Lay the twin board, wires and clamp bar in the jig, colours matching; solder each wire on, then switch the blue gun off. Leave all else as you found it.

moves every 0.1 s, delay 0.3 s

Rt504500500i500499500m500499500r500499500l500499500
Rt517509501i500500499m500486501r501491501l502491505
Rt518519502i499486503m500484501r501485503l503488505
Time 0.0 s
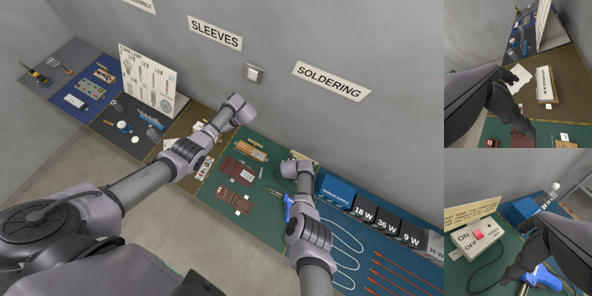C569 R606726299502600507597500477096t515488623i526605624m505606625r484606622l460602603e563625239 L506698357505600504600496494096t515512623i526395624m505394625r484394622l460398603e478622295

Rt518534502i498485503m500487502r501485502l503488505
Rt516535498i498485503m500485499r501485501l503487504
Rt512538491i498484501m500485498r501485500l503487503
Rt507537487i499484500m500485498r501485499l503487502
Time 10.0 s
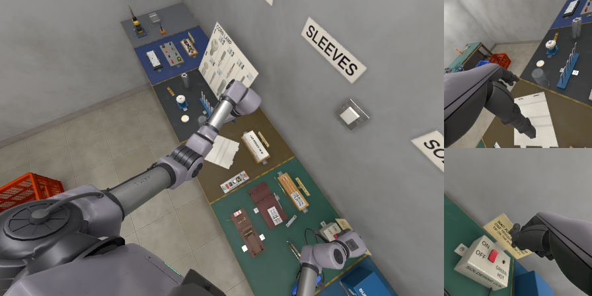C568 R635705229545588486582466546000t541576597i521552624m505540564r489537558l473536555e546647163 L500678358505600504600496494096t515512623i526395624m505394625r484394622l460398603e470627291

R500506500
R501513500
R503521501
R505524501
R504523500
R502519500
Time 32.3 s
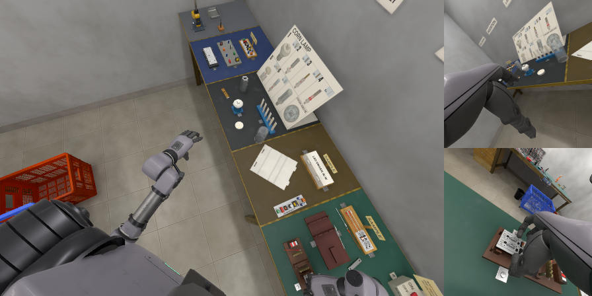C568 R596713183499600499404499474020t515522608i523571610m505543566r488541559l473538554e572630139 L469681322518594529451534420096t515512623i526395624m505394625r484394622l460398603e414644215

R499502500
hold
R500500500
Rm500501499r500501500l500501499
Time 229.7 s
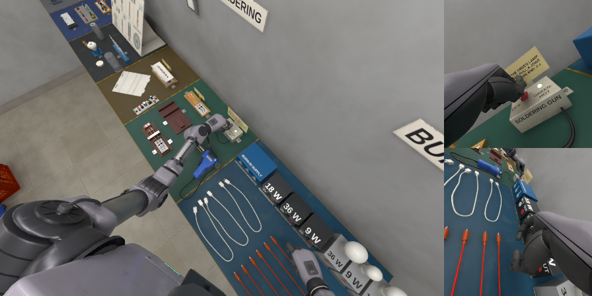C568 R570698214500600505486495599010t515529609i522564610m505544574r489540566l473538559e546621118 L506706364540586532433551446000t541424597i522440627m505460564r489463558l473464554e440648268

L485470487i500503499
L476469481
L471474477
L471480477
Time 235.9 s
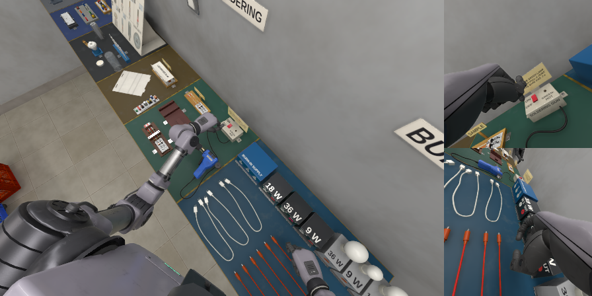C569 R572702209500600505487495599010t515529609i522564610m505544574r489540566l473538559e547625114 L496693350536588530432547444000t541424597i520453623m505460564r489463558l473464554e429655249

hold
hold
hold
L500496494t482539525i501484502m500501532r501502532l501503525
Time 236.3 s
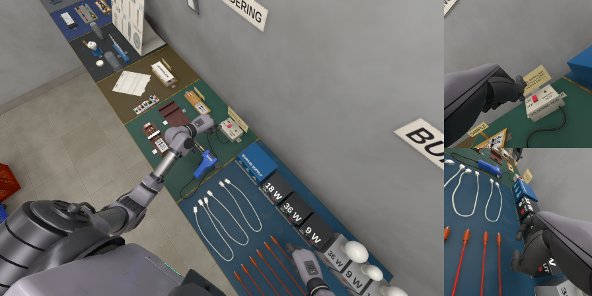C569 R572702209500600505487495599010t515529609i522564610m505544574r489540566l473538559e547626114 L494692348539587531433550446000t541424597i520453623m505460564r489463558l473464554e424655248

L499492486t475552527i502478502m500474559r498469562l497480550
L498488478t482544521i502476502m500468553r498461556l493460550
L498486474t487531506i502482501m500466527r497460529l491456529
L498486477t494519501i501487500m500476507r498479505l494471507
L498490482t495516500i501489500m500482503r499485501l497486501
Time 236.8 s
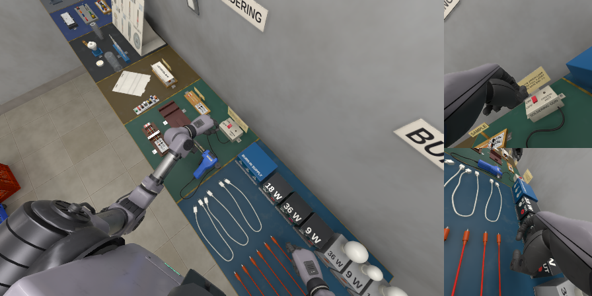C569 R572702209500600505487495599010t515529609i522564610m505544574r489540566l473538559e547626114 L494690346539587531432550446000t529453618i522440625m505461597r490465592l474467581e424655246

L499494491t498513500i501489500m500485501r499486501l497487499
Lt499510500i501491500m500490500r499489501
hold
L500501500
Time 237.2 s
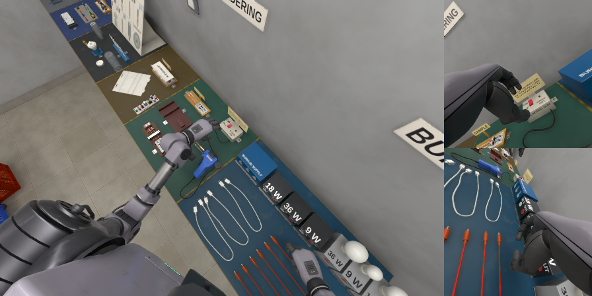C569 R572702209500600505487495599010t515529609i522564610m505544574r489540566l473538559e547626114 L493685336539587531433550446051t516486624i524420625m505421625r486421621l465420610e421655237

Ll500499500
hold
hold
L500501499
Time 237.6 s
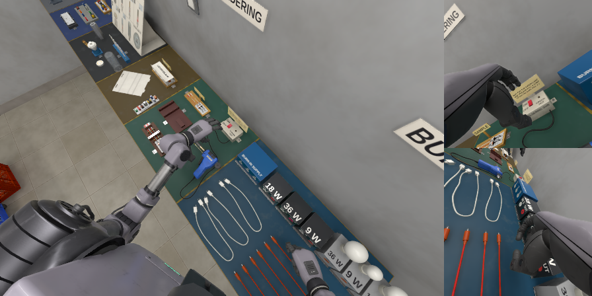C569 R572702209500600505487495599010t515529609i522564610m505544574r489540566l473538559e547626114 L493684336539587531433550446070t515496624i524411625m505411625r485411622l463411609e421655236

hold
hold
hold
hold
hold
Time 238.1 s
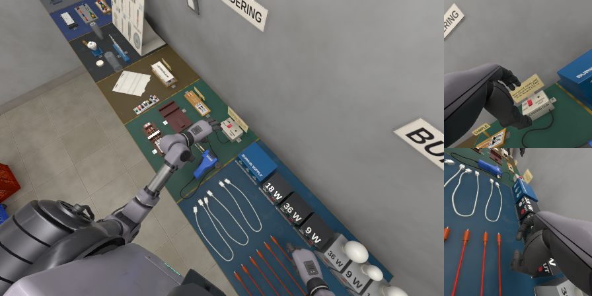C569 R572702209500600505487495599010t515529609i522564610m505544574r489540566l473538559e547626114 L493685335539587531432550446070t515496624i524411625m505411625r485411622l463411609e421655236

hold
hold
hold
hold
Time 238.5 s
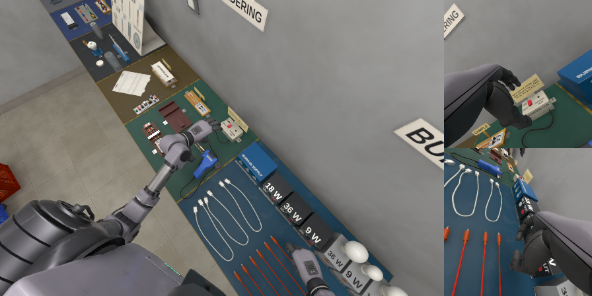C569 R572702209500600505487495599010t515529609i522564610m505544574r489540566l473538559e547626114 L493685335539587531432550446070t515496624i524411625m505411625r485411622l463411609e421655236

hold
hold
hold
hold
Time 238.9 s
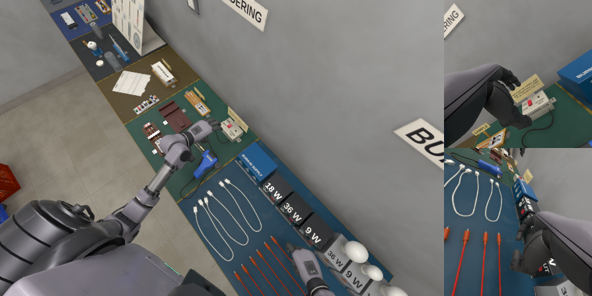C569 R572702209500600505487495599010t515529609i522564610m505544574r489540566l473538559e547626114 L493685335539587531432550446070t515496624i524411625m505411625r485411622l463411609e421655236

done
